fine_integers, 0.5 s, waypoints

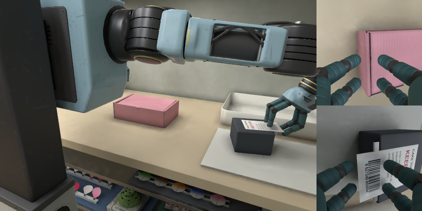R 399 -521 940, -12 45 -88, -23 85 47, 37, tips 18 -27 131, 19 27 131, -19 26 131, -19 -26 131. L 486 139 999, 11 -37 -92, -3 -93 37, 21, tips 19 19 131, 19 -19 131, -19 -19 131, -19 19 131. Base. Camera -339 -450 1223, 85 41 -33, 43 -90 1
39884,-52117,93989,3901,-29600,-7411,3695,1850,-2655,13069,1857,2660,13116,-1857,2646,13121,-1857,-2634,13119,48639,13905,99910,27594,-84,1545,2106,1854,1864,13093,1857,-1862,13094,-1857,-1912,13092,-1857,1863,13092,0,0,0

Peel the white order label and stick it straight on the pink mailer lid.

39674,-50708,94480,4072,-29543,-7408,2113,1850,-1891,13066,1857,1730,13112,-1857,1716,13117,-1857,-1704,13115,48638,13907,99913,27579,-86,1549,2139,1854,1871,13097,1857,-1900,13104,-1857,-1934,13100,-1857,1896,13101,19,-10,0
